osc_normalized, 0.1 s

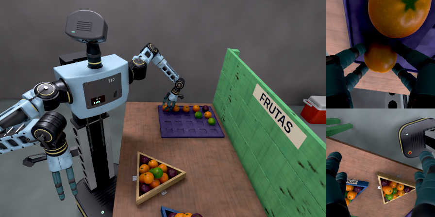R 402 -316 324, 0 0 -100, -96 29 0, 112, tips 19 -66 131, 19 66 131, -19 66 131, -19 -66 131. L 41 539 42, -22 -26 -94, 88 -48 -7, 39, tips 18 27 131, 19 -28 131, -19 -28 131, -19 26 132. Base. Camera 891 -398 928, -56 59 -58, 68 73 8

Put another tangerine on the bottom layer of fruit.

[0.000, 0.000, 0.000, 0.000, 0.000, 0.000, -1.00, 0.000, 0.000, 0.000, 0.000, 0.000, 0.000, 0.000, 0.000, 0.000, 0.000, 0.000, 0.000, -0.003, 0.000, 0.011, 0.000, 0.000, 0.000, 0.62, 0.000, 0.000, 0.000, 0.000, 0.000, 0.000, 0.000, 0.000, 0.000, 0.000, 0.000, 0.000, 0.000, 0.000, 0.000]
